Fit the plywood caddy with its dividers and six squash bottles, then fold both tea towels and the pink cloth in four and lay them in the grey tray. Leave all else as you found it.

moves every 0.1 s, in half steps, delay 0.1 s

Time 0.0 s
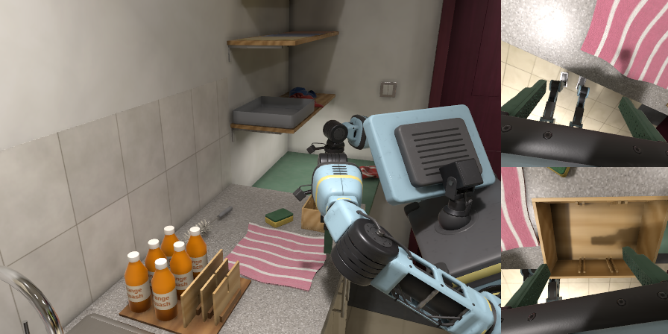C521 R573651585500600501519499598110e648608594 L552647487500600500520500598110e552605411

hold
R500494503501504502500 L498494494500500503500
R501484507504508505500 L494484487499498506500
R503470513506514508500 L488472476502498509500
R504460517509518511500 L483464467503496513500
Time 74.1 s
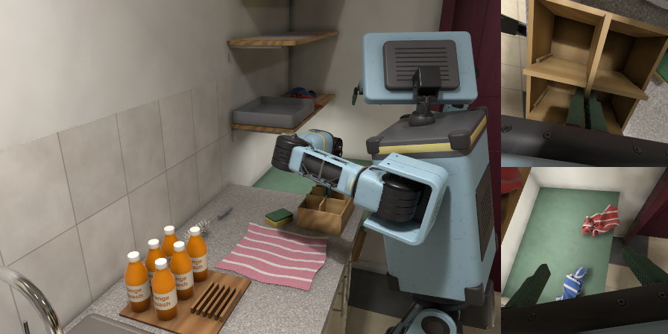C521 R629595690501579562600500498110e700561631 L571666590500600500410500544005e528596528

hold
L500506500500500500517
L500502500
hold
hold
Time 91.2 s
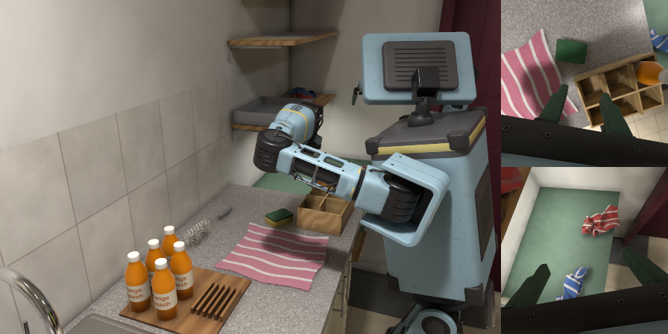C521 R629595690501579562600500498110e701561631 L541631577490598515583500556049e512585500

L438502424497480500500
L438500424497480500503
L438500424500480500500
L441498424500480500500
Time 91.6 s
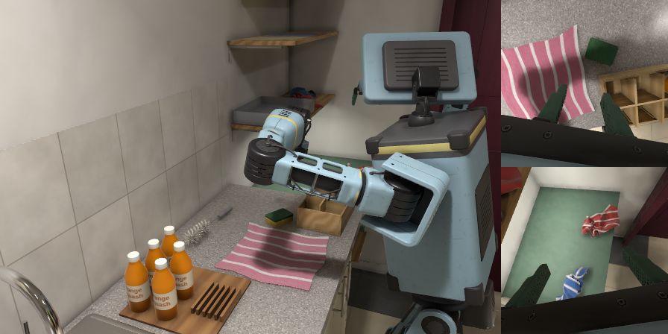C521 R629595690501579562600500498110e700562631 L527631561488598513573500568052e507587482

L441498424500480500500e493504418
L439498426498480501500e497504417
L438500424497480500500e501508419
L439498426500480500500e507508422
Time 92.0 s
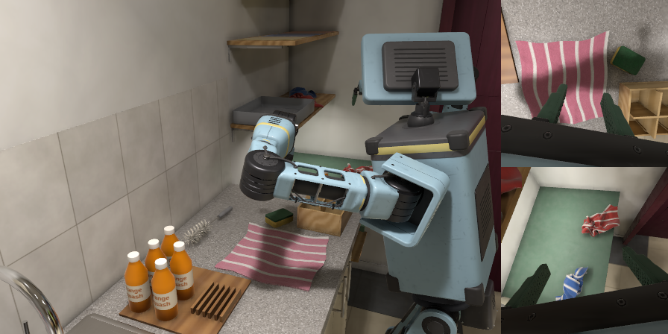C521 R629595690501579562600500498110e701562631 L514631545486598511562500578052e506589464

L439502426500480500500
L438498424500480500500
L438498424500480500500
L439500426498480501500
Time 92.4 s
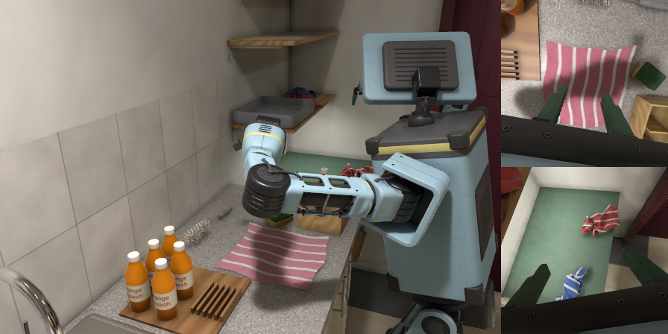C521 R629595690501579562600500498110e700562631 L501631529485598509550499587052e508592448

L439500426498480501500
L439500426500480500500
L440500423500480500500e523506445
L440500423499480498503
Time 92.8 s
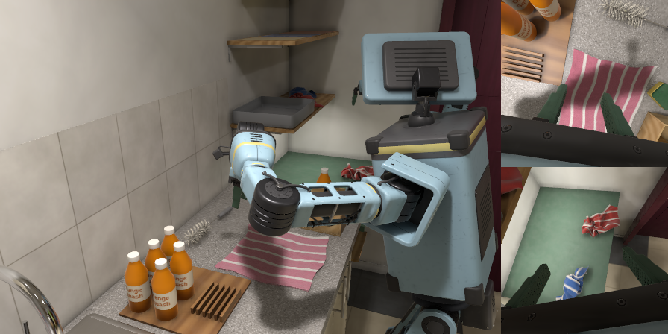C521 R629595690501579562600500498110e700562631 L487631513484598507537500593052e512595435

L439498426500480500500
L439500426498480501500
L439500426498480501500
L436502428500482500500
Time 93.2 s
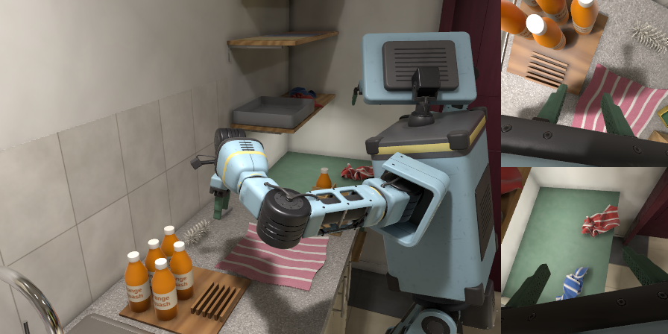C521 R629595690501579562600500498110e700562631 L474631497483599504522500597055e516597428

L430510436500488500500
L425518445498494501500
L422528455
L425538465
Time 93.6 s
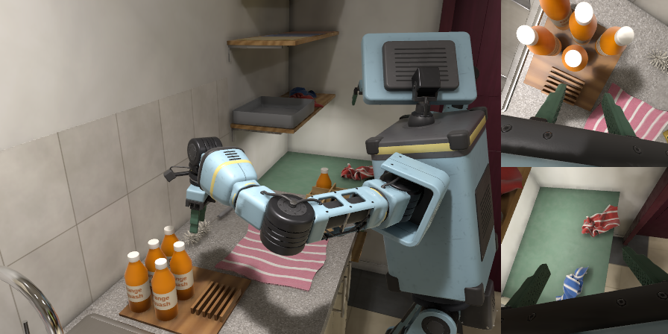C521 R629595690501579562600500498110e700562631 L458634485483599503516500599055e516599427

L445550477e493504511
L467556491
L484546500
L494534502
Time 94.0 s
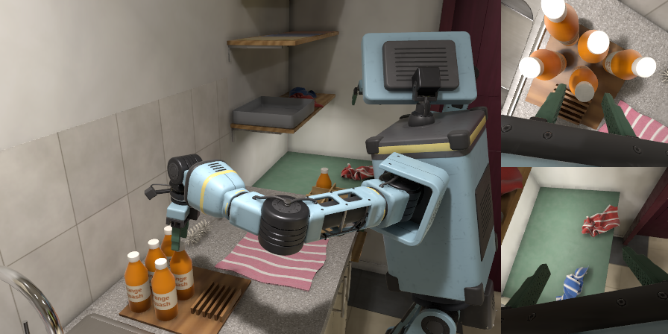C521 R629595690501579562600500498110e700561631 L449645482483599503517500599055e515600428

L498516501
hold
hold
L500500500
L500500500500500500460
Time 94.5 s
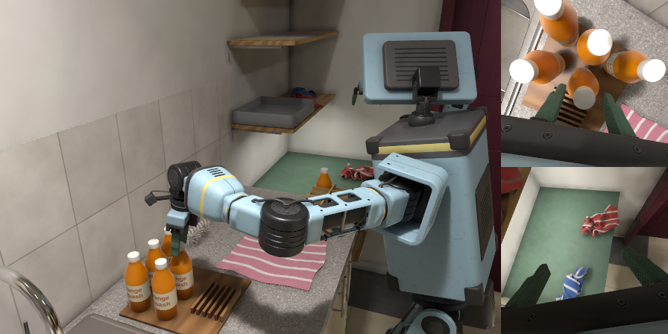C521 R629595690501579562600500498110e700561631 L449647482483599503517500599055e515601428

L500500500500500500460
L500500500500500500460
L500500500500500500468
hold
